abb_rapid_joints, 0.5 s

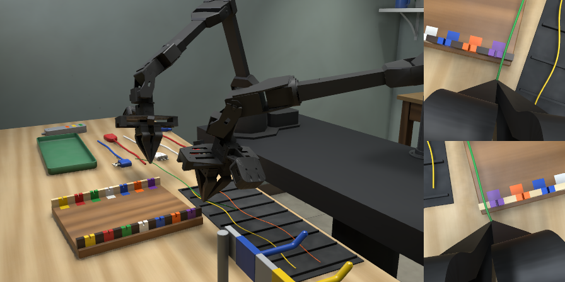R joints 21 23 97 21 48 96, 487 -246 75, 12 34 -93, 99 2 14, 0. L joints 44 45 58 8 58 131, 481 25 76, 15 -32 -94, -99 -2 -15, 0. Camera 852 727 420, -46 -84 -28, -87 49 -1
T_ROB_R: MoveAbsJ [21.1,22.7,97.0,21.4,48.3,95.8], vmax, fine, tool0;
T_ROB_R: g_MoveTo 0.0;
T_ROB_L: MoveAbsJ [44.2,44.5,58.1,8.4,58.5,130.9], vmax, fine, tool0;
T_ROB_L: g_MoveTo 0.0;

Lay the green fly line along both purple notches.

T_ROB_R: MoveAbsJ [19.7,24.3,96.0,22.7,47.2,93.2], vmax, fine, tool0;
T_ROB_L: MoveAbsJ [44.1,47.6,53.8,7.8,59.2,131.4], vmax, fine, tool0;
